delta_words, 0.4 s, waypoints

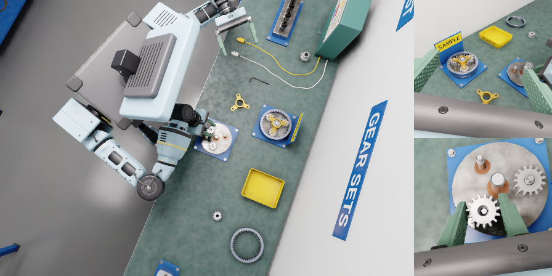R 7 1186 245, 56 81 -17, -28 -1 -96, 41. L 113 921 507, 35 32 -88, -93 20 -30, 110. Base. Camera 2103, -1 98 17, 100 1 0

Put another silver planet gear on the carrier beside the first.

R left 1 down 19 tipaway 0 close 10 L right 0 B500500500
